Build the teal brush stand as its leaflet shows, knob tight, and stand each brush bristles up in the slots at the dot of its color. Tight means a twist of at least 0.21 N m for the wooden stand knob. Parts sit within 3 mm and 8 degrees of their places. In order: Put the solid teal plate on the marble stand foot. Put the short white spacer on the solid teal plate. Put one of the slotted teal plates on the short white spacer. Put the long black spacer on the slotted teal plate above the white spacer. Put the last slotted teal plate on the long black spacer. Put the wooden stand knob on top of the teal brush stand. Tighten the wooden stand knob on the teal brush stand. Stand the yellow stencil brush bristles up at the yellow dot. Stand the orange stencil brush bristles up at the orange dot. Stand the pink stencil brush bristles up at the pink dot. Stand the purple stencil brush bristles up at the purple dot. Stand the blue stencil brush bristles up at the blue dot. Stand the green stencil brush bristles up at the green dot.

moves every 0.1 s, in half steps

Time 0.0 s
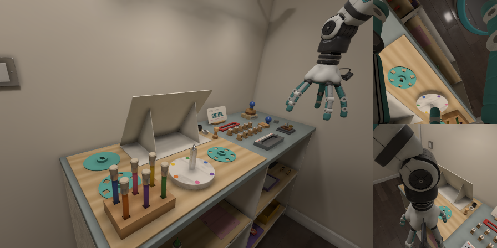C520 R611533407500600500430500429158t500410647i585472647m553573647r447573647l415472647e624401334

R501498498
B503500500
B509501500
B518502500
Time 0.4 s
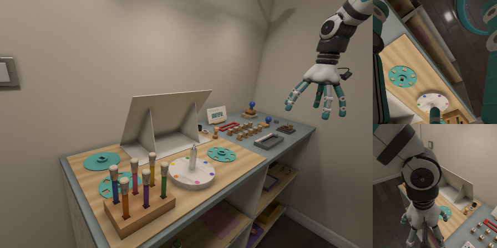C520 R609532408500600500430500429158t500410647i585472647m553573647r447573647l415472647e623401335

B528503500
B536504500
B541504501
B545505501
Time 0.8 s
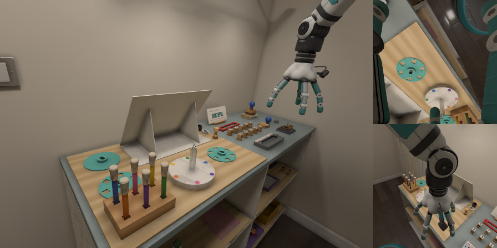C520 R596533419500600500430500429158t500410647i585472647m553573647r447573647l415472647e611401344

B547505500
B547505500
B546505501
B543504501
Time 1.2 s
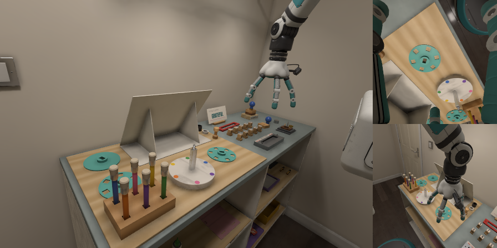C520 R579533432500600500430500429158t500410647i585472647m553573647r447573647l415472647e595401357

B538503500
B531503500
B523503500
B514502500
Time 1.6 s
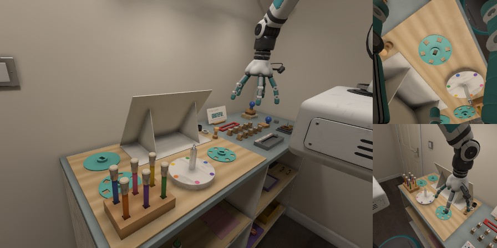C520 R569533440500600500430500429158t500410647i585472647m553573647r447573647l415472647e584401366

hold
hold
hold
hold
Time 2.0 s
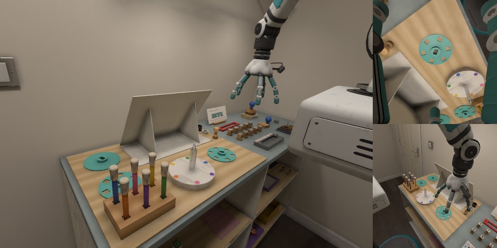C520 R569532440500600500430500429158t500410647i585472647m553573647r447573647l415472647e583401367

hold
hold
hold
hold
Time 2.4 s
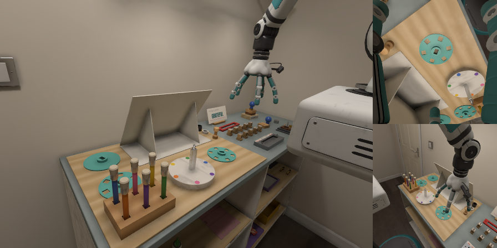C520 R569533441500600500430500429158t500410647i585472647m553573647r447573647l415472647e583401367

R485492508502494500500t500502500i498501500m499498500r501498500l502501500
R468484520501486498500t500505500i495502500m497496500r503496500l505502500
R447478534501476498500t500508500i492503500m495493500r505493500l508503500
R431472544503470495500t500510500i491503500m494492500r506492500l509503500
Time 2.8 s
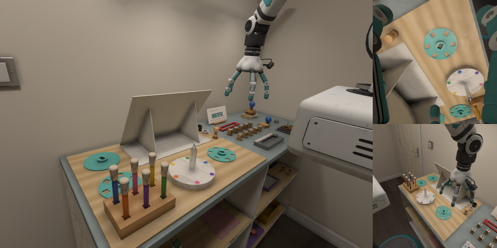C520 R560529447502600501440502420149t500417647i578475647m549567647r452567647l422475647e580402369

R422468551503466495500t500510500i490503500m494492500r506492500l510503500
R416466552503464495500t500507500i496501500m498497500r502497500l504501500
R416466552503464495500t500505500i496501500m498497500r502497500l504501500
R416466552503464495500t500496500i496501500m497496500r503496500l504501500
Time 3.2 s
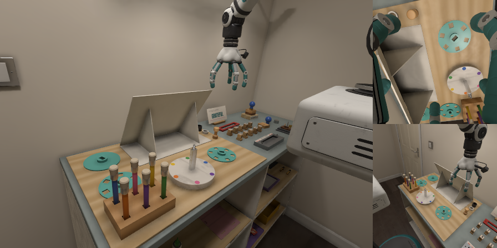C520 R541522459506600504465506407133t500426647i571477647m544561647r456561647l429477647e572406374

R417470554503464495500t500506502i481506501m488484501r512484501l519506501
R415474554503466495500t500499500i499500500m500500499r500500499l501500500
R413484555502466493500t500502499i502500499m501502499r499502499l498500499
R415494554500464494500i508498499m505507499r495507499l492498499
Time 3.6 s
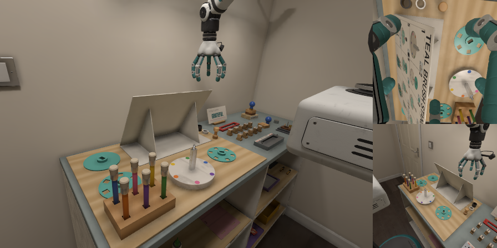C520 R521517471510599507492508401127t500427647i567478647m541557647r459557647l433478647e562415382

R419498553500466494500i504499499l496499499
R425498548503470495500
R445498535501478498500
R466498521501484498500
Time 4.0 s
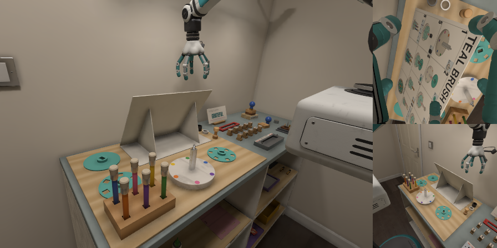C520 R506518481512599509512508401130t500427647i569478647m543559647r457559647l431478647e552428391

R486498510
hold
R502498500
hold
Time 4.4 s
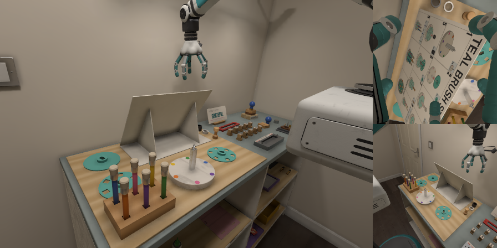C520 R505518482512599510514508401130t500427647i569478646m543559647r457559647l431478647e551430392

R499498496t500504500i498500500m499499500r501499500l502500500
R488498486500506502500t500508500i495501500m497496500r503496500l505501500
R474498471500514502500t500510500i492503500m495493500r505493500l508503500
R460498454501524504500t500509500i490503500m494491500r506491500l510503500
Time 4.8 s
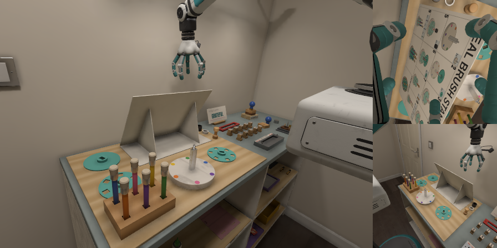C520 R501518477512599510507509401116t500436647i563479646m539554647r461554647l437479646e549430390

R447498443501532506500t500506500i489504500m493491500r506491500l511504500
R439498437501534506500t500504500i489504500m493491500r507491500l511504500
R436498436501534506500t500504500i489504500m493491500r507491500l511504500
R438498435501536506500t500505500i489504500m493490500r507490500l511504500
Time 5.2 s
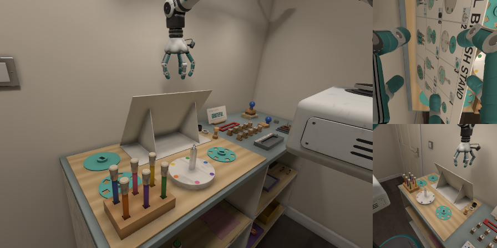C520 R486518464510599508480510403094t500442647i551484646m531543647r469543647l450484646e545427384

R438498435501536506500t500507500i489503500m493490500r507490500l511503500
R438498435501534506500t500508500i489503500m493490500r507490500l511503500
R438498435501534504500t500510500i489503500m493490500r507490500l511503500
R438498435499536504500t500511500i494502500m497496500r503496500l506502500
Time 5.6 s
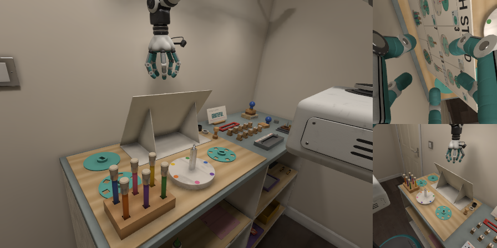C520 R472518449509599507454510412068t500452647i538488647m523532647r477532647l462488647e539426378

R438498435500536506500t500511500i495502500m497496500r503496500l505502500
R439498437500534506500t500511500i496501500m498497500r502497500l504501500
R439498437500534506500t500505498i490503497m494491497r507491497l510503497
R439500437501536504500t500501500i499500500m499499500r501499500l501500500
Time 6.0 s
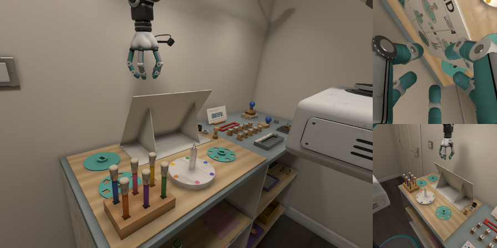C520 R457518435506600505431508428051t500463646i531490645m519526646r481526646l469490645e533427373

R439502437501536504500t500502500
R439506437499536504500t500507499i493502498m495494498r504494498l507503498
R441514438499534504500t500500501i501500501m501501501r499501501l499500501
R444524440499534504500t500499501r499502501
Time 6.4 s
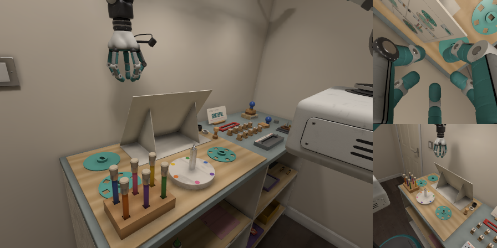C520 R443520421505600504414507449048t500466646i530490646m518525646r482525646l470491646e526432368

R446532441500536506500m503504501
R449542447500536506500
R455554452499534504500
R461564460499534504500
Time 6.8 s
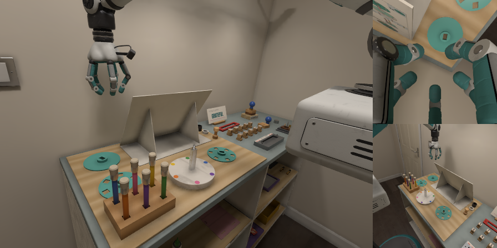C520 R431532409503600503403504475054t500465647i533489647m520528646r480528647l467490647e519440365

R466572465499536504500
R477578473499536504500
R483582480497534505500
R491582488497534505500
